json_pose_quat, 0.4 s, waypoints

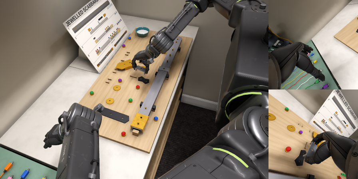R 462 -265 86, 0 -2 -100, 97 -22 0, 47, tips 13 8 104, 20 68 105, 5 68 105, -9 36 47, -18 35 43. L 502 237 184, 0 0 -100, -100 0 0, 81, tips 13 10 103, 18 -89 104, 3 -90 105, -11 -90 102, -24 -88 86. Base. Camera 184 463 744, 28 -64 -71, -93 -37 -3
{"right": {"position": [0.462, -0.265, 0.086], "rotation": [0.006, 0.782, 0.623, -0.004], "gripper": 0.047, "thumb": [0.013, 0.008, 0.104], "index": [0.020, 0.068, 0.105], "middle": [0.005, 0.068, 0.105], "ring": [-0.009, 0.036, 0.047], "little": [-0.018, 0.035, 0.043]}, "left": {"position": [0.502, 0.237, 0.184], "rotation": [0.000, 0.707, -0.707, -0.001], "gripper": 0.081, "thumb": [0.013, 0.010, 0.103], "index": [0.018, -0.089, 0.104], "middle": [0.003, -0.090, 0.105], "ring": [-0.011, -0.090, 0.102], "little": [-0.024, -0.088, 0.086]}, "base": [0.000, 0.000, 0.000]}

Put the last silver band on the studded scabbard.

{"right": {"position": [0.381, -0.111, 0.085], "rotation": [0.005, 0.719, 0.694, -0.007], "gripper": 0.032, "thumb": [0.014, 0.026, 0.102], "index": [0.020, 0.059, 0.104], "middle": [0.005, 0.058, 0.103], "ring": [-0.009, 0.036, 0.046]}}
